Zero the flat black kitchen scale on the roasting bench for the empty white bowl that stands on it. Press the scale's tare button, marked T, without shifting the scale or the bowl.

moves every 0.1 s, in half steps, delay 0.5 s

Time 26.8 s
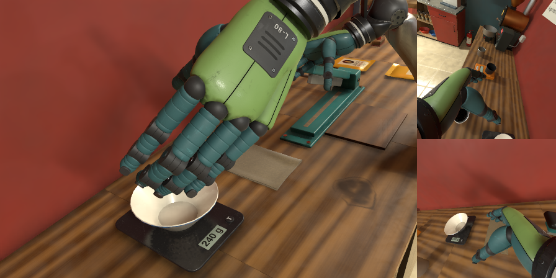C532 R542583432451559436424506564096t515488623i521606624m504606625r487607622l472604602e645613465 L488541325431564534527479594096t515512623i521394624m504394625r487393622l472396602e574480268

hold
Rt507504501i500503499m500501500
Rt537527501i501509496m500509499r500504499
Rt558557487i503525486m500522495r499513495l497504497
Rt550582467i505530479m500539482r497528485l494509493
Rt510587453i505528478m500535479r496531480l490516486
Rt485561464i503516485r496521484l491516485
Ri501505495l494508492
Rt489510494i498497503m501500500r499502498
Rt496494505i493473521m500479515r500489509l499499501
Rt492479512i491441528m500425517r503447521l502477512
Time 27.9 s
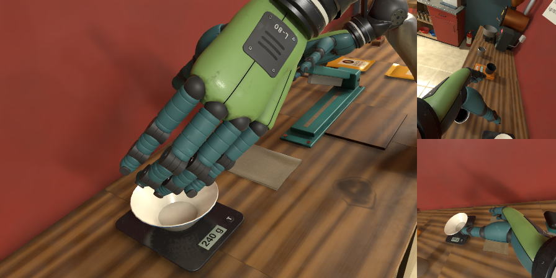C532 R542583432451559436424506564064t579556603i525631609m504638615r486628612l468608600e645613465 L488541325431564534527479594096t515512623i521394624m504394625r487393622l472396602e574480268

Rt482464511i493421519m501399482r506409498l510438506
Rt470456500i497438506m502421455r507415458l515425477
Rt473465493m502467455r504453450l512449457
Rt481477493i500489498r502489469l508482466
Rt493491498i500498499r500499491
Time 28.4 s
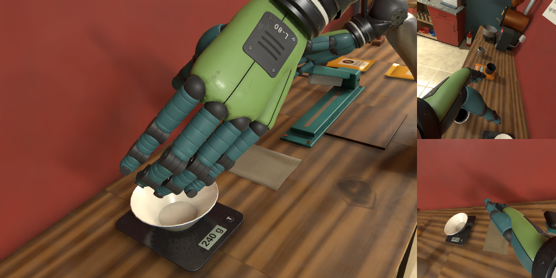C532 R542583432451559436424506564020t558597580i522626613m504638614r483635607l461617592e645613465 L488541325431564534527479594096t515512623i521394624m504394625r487393622l472396602e574480268

Rt498498499i500497499r500500495l501500495
R493502488504500499500t498498499i501495499l500501496
R482506468513502500500i500497499
R470512445520504502500i500496499r500500499
R461516428529506502500i500499500
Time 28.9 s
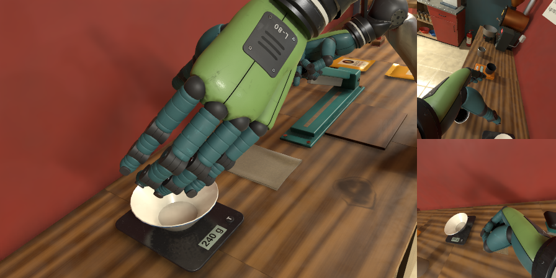C532 R542583432451559436424506564000t524547582i517553626m506544575r490540571l477538564e645613465 L488541325431564534527479594096t515512623i521394624m504394625r487393622l472396602e574480268

R455520418531508501500e431496459
R452522415534508499500e425474484
R451528417534508499500e421460500
R452534421533506501500e427468479
R450540423533506501500e437484452
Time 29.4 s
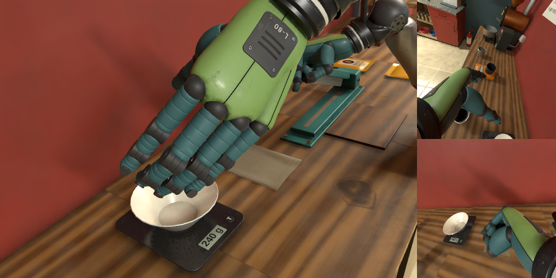C532 R538586423449565444425498566000t521544580i517547624m506543575r490540566l478539560e636614459 L488541325431564534527479594096t515512623i521394624m504394625r487393622l472396602e574480268

R451544427533508501500e443490439
R450552437533508501500e452490442
R451560448532506499500e452478459
R459556463525504499500e453466482
R472546481518504501500e463464499
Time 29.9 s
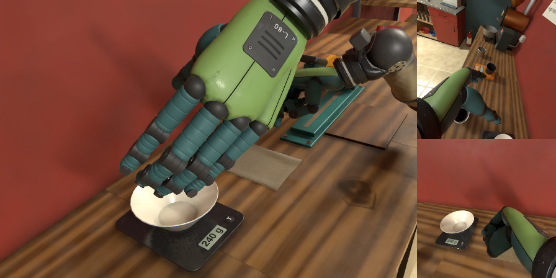C532 R524594402446579470430477567000t521544581i517547624m506543575r490540566l478539560e616607452 L488541325431564534527479594096t515512623i521394624m504394625r487393622l472396602e574480269

R487528494510502501500e478476504
R496510501504500499500
R500502500
R500500500
hold
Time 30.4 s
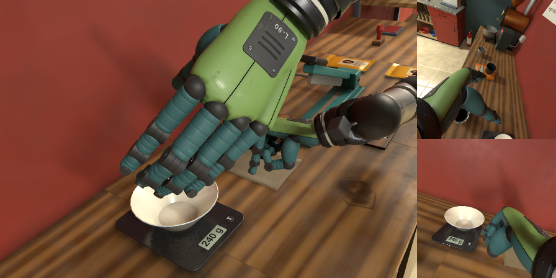C532 R512608389444583496434458562000t521544581i517547624m506543575r490540566l478539560e604601443 L488541325431564534527479594096t515512623i521394624m504394625r487393622l472396602e574480269

R496508499e497494503
R492522500e490486507
R486538498e485478510
R482550499e484478506
R477554500e489490495
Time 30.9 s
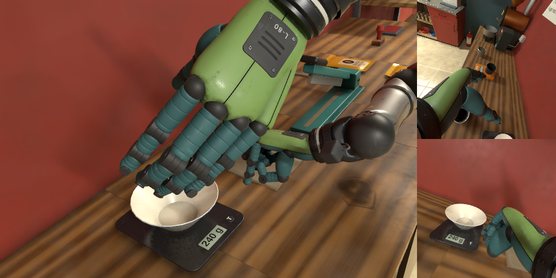C532 R511611389444583499434456561000t521544581i517547624m506543575r490540566l478539560e603599443 L488541325431564534527479594096t515512623i521394624m504394625r487393622l472396602e574480268

R475552499e498504485
R475548499e499508481
R477542501e499506483
R485534502e500506487
R494526500
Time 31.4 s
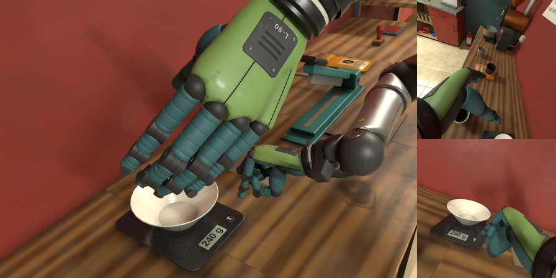C532 R507621389444583500434456561000t521544581i517547624m506543575r490540566l478539560e599595444 L488541325431564534527479594096t515512623i521394624m504394625r487393622l472396602e574480268

R498516499
R500508500
hold
hold
R502494501i500501500
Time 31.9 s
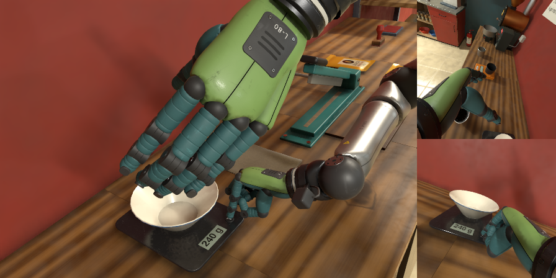C532 R502632389444583500434456561000t521544581i517547624m506543575r490540566l478539560e599597440 L488541325431564534527479594096t515512623i521394624m504394625r487393622l472396602e574480268

R506480500
R517458499
R532444499e500490523
R544434498i500502501e500488529
R552430499e502490528
R555428497e501490523
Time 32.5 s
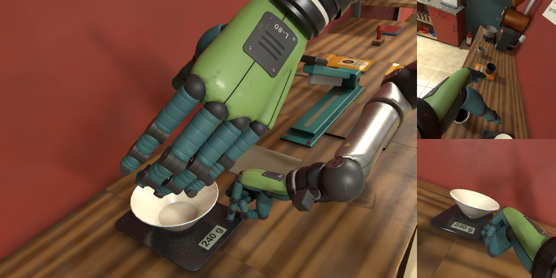C532 R502630389444583499434456561000t521544580i518546624m506543575r490540566l478539560e600597441 L488541325431564534527479594096t515512623i521394624m504394625r487393622l472396602e574480268

R554428499e501490519
R554432499e497490516
R552438501e497488512
R540452499e496490507
R527468500
